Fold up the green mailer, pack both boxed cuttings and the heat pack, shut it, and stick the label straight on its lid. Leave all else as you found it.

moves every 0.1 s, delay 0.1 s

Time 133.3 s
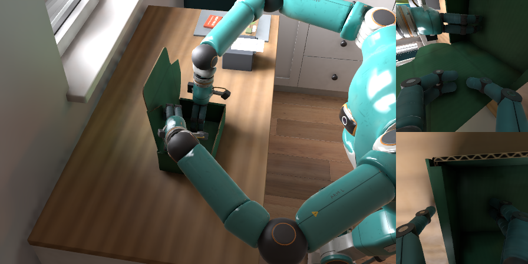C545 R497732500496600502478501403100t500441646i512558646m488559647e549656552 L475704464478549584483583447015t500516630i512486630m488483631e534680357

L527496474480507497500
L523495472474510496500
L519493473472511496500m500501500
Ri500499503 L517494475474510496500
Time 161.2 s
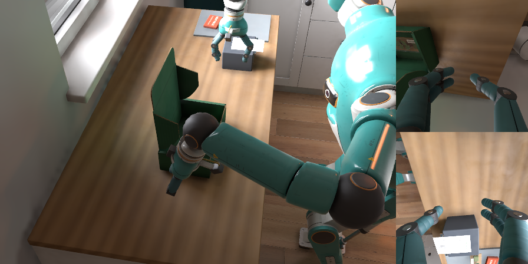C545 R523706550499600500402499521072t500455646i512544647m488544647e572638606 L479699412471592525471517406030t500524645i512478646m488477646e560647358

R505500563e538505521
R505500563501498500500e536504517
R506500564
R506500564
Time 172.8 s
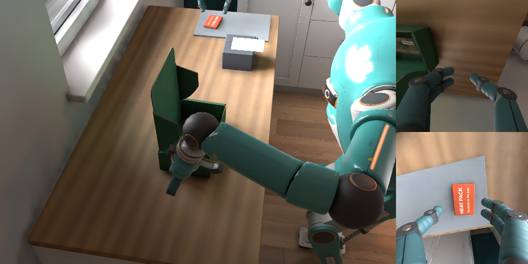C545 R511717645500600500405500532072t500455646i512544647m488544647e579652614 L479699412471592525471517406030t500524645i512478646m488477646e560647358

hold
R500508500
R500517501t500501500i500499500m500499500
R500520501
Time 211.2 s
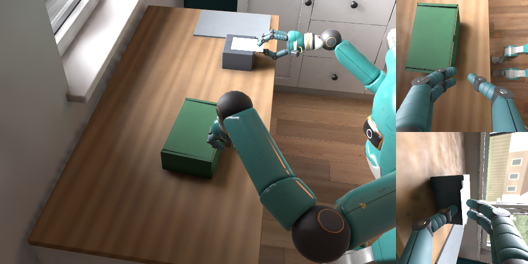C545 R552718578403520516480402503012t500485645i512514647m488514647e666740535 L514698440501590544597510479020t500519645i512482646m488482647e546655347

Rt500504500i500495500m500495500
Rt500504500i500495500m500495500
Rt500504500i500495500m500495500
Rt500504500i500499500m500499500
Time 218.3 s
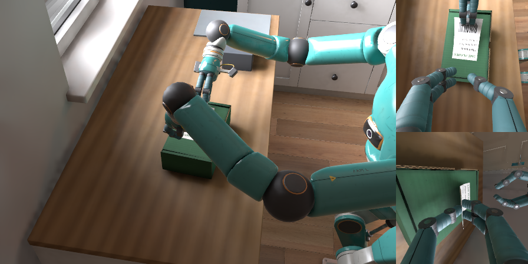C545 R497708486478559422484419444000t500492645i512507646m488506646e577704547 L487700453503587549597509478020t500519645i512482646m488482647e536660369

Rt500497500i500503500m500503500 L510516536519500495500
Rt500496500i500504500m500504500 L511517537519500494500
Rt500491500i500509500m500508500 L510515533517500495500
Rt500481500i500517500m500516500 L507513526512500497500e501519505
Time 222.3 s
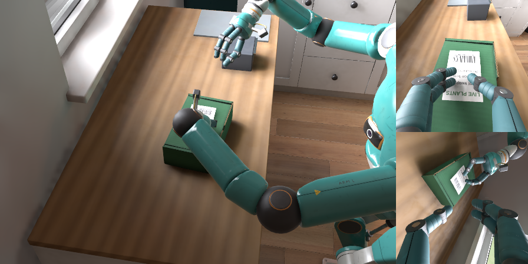C545 R514689519447559439462419455035t500473646i512526646m488525647e602700571 L494713478509566575598508481021t500519645i512482646m488481647e535678375

hold
Lm500500501
hold
L501502501497501499500m500501500
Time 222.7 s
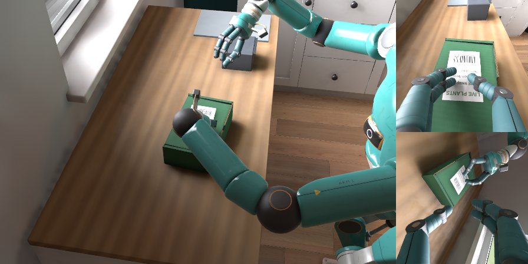C545 R514689519447559438462419455035t500473646i512526646m488525647e602700571 L494713478509566575598508481021t500519645i512482646m488481647e535678375

L502497504495501500500
L503493509492501502500
L504490513489501503500
L503491511490501503500
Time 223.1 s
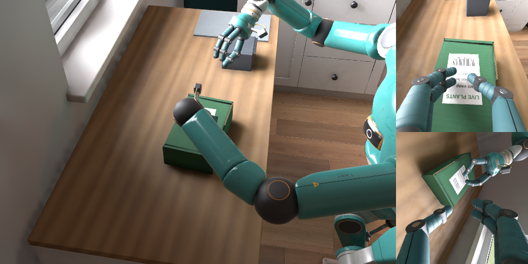C545 R514689519447559438462419455035t500473646i512526646m488525647e602700571 L495711481509574567597508479020t500519645i512482646m488482647e534672381

L501496505
hold
hold
L500500499499500500500
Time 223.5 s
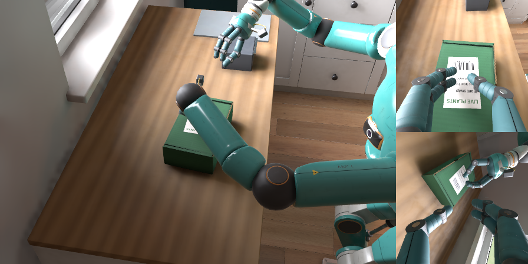C545 R514689519447559438462419455035t500473646i512526646m488525647e602700571 L496710483508577563597508478020t500519645i512482646m488482647e533670383

L500500500
L500500500500500500500
L500500500
L500500500499500500500t500504500i500495500m500496499
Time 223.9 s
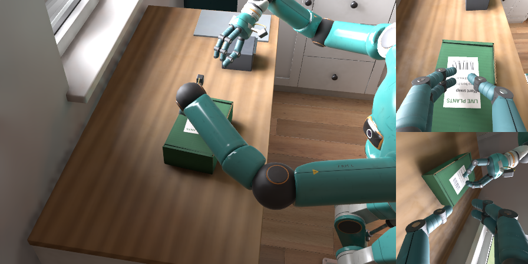C545 R514689519447559438462419455035t500473646i512526646m488525647e602700571 L496710483508577563597508478020t500519645i512482646m488482647e533670383

L500501500494499502500t500510500i500490500m500490499
L500502500489499504500m500491500
L501502503486500504500
L502502506485501503500
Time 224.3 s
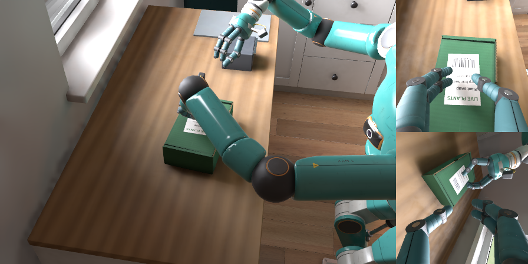C545 R514689519447559438462419455035t500473646i512526646m488525647e602700571 L496711483504586552597509477038t500528645i512473646m488473647e533665388

L501503506485501502500
L501504505487501502500m500499500
L501506503492501501500e502492518
L500507501
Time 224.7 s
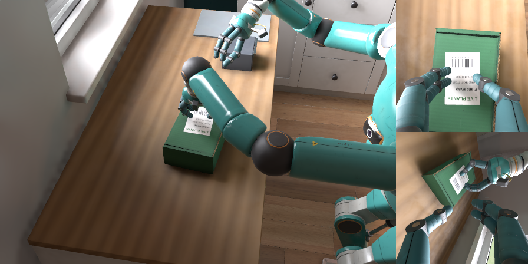C545 R514689519447559438462419455035t500473646i512526646m488525647e602700571 L496713484503594535596507474040t500529645i512472646m488472647e534661399

L500506500
L500506500
L500505500500502500500
L500505499500505499500
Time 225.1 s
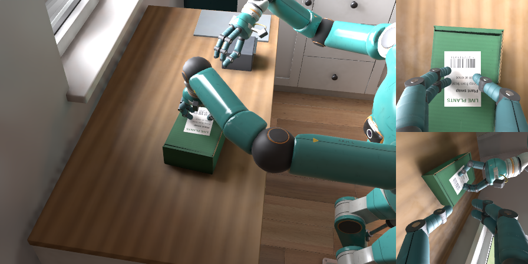C545 R514689519447559438462419455035t500473646i512526646m488525647e602700571 L496714485502594535596508474040t500529645i512472646m488473646e534661399

L500505500500506499500m500499501
L500505500500506499500
L501505500500504499500
Lm500497502
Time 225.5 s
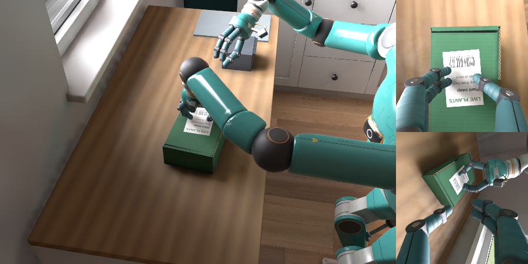C545 R514689519447559438462419455035t500473646i512526646m488525647e602700571 L496714484505594535594508466039t500529645i512472646m488474646e534661400

hold
Lm500497502
hold
Lm500496502
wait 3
L501501501499499499500m500495502
L501496501499498499500
L501494508500497499500
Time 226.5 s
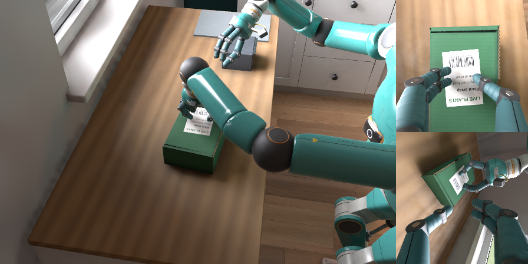C545 R514689519447559438462419455035t500473646i512526646m488525647e602700571 L496714484505594534594508466040t500529645i512472646m488472647e534661401

L503493515501496499500m500501500
L505497520500496500500m500503499
L504501521500496500500
L503505515500497500500
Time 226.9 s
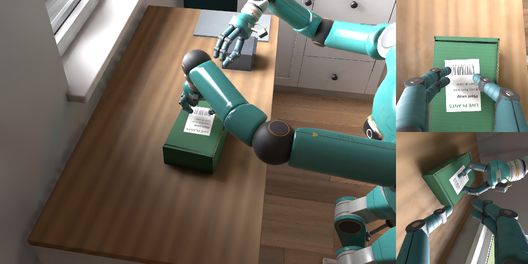C545 R514689519447559438462419455035t500473646i512526646m488525647e602700571 L497712490504594535596507471041t500529645i512472646m488470648e535660405

L502507508
L501508503
L500507501
L500506500
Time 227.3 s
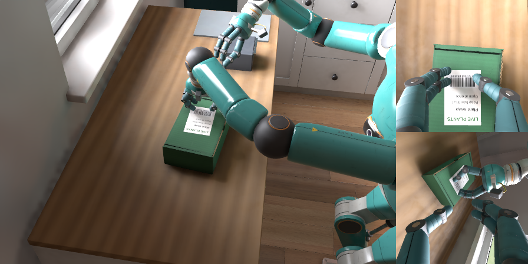C545 R514689519447559438462419455035t500473646i512526646m488525647e602700571 L498714494503594535596507474040t500529645i512472646m488472647e536661409

hold
hold
L501504499
L500499499
L499494495m500499501
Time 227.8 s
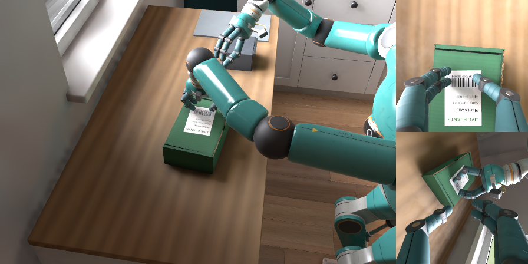C545 R514689519447559438462419455035t500473646i512526646m488525647e602700571 L498714494502594535596508474040t500529645i512472646m488472646e536661409

L496491481e496493481
L494492466e493492467
L492498459
L493503462
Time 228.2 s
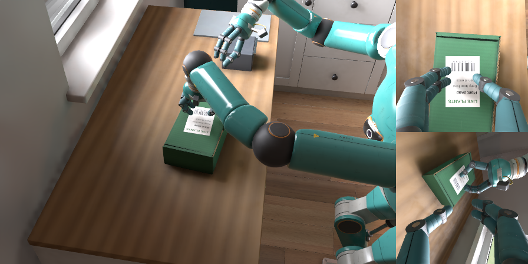C545 R514689519447559438462419455035t500473646i512526646m488525647e602700571 L496711482502594535596507474040t500529645i512472646m488471647e534659397

L495508476
L497508489
L499508497
L500507499
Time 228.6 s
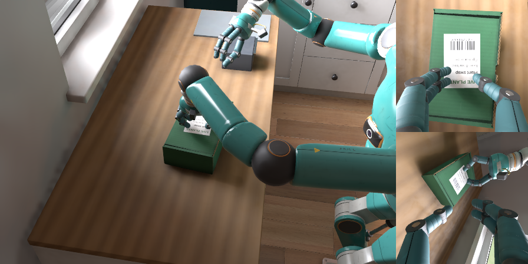C545 R514689519447559438462419455035t500473646i512526646m488525647e602700571 L494713475502594535596507474040t500529645i512472646m488472647e533661391

hold
hold
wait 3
Rt500492500i500508500m500509500 L500495499t500509500i500491500m500491500
Rt500487500i500512500m500513500 L501484497t500510500i500490500m500487500
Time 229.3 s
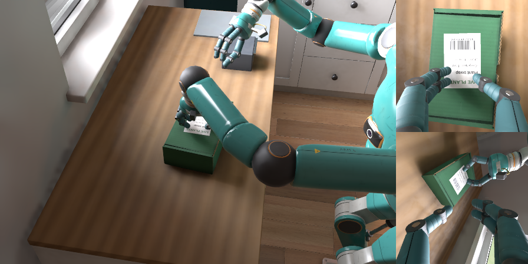C545 R514689519447559438462419455036t500473646i512526646m488526647e602700571 L494714475502594535596508474041t500529645i512472646m488472646e533661391

Rt500489500m500511500 L501472492m500490500
L501467484499500501500m500496500
L502471473497499503500e502480478
L503477464495499504500m500501500e504481470
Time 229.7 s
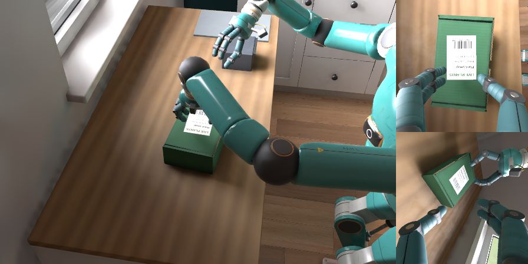C545 R514689519447559438462419455059t500461646i512537646m488537647e602700571 L494702470501594534596508474060t500538645i512463646m488461647e534654385

L503481457495499505500e506483464
L503482456495499505500e507485464
L503484457495499505500e509487467
L502484460495500504500e510487471
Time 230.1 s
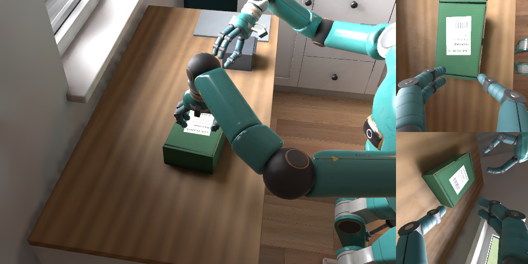C545 R514689519447559438462419455060t500461646i512537646m488538647e602700571 L495694454494596528596513475060t500539645i512463646m488462647e536649373

L502488468496500503500e509490477
L502491477497499502500e507495483
L501497488
L500499497
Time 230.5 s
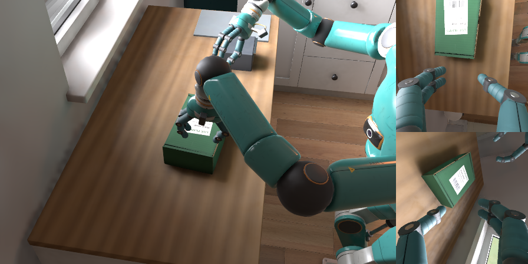C545 R514689519447559438462419455060t500461646i512537646m488538647e602700571 L496689439488597522595517475060t500539645i512463646m488462647e540645362

hold
hold
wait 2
L500500501
hold
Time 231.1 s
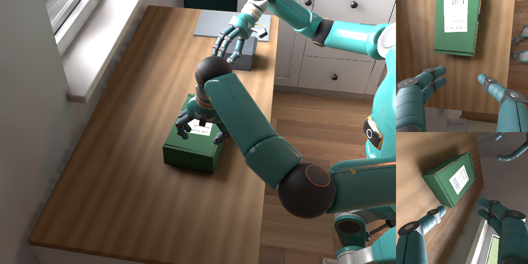C545 R514689519447559438462419455060t500461646i512537646m488538647e602700571 L496688439488597521595517475060t500539645i512463646m488462647e541645362

hold
hold
hold
hold
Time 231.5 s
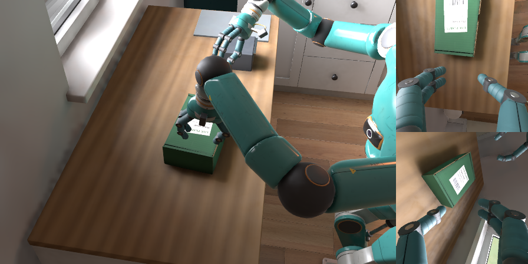C545 R514689519447559438462419455060t500461646i512537646m488538647e602700571 L496688439489597521595517475060t500539645i512463646m488462647e540645362

hold
hold
hold
hold
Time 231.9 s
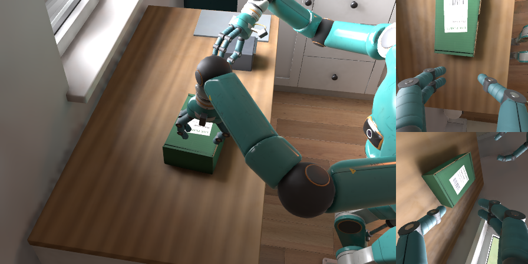C545 R514689519447559438462419455060t500461646i512537646m488538647e602700571 L496688439489597521595517475060t500539645i512463646m488462647e540645362

done
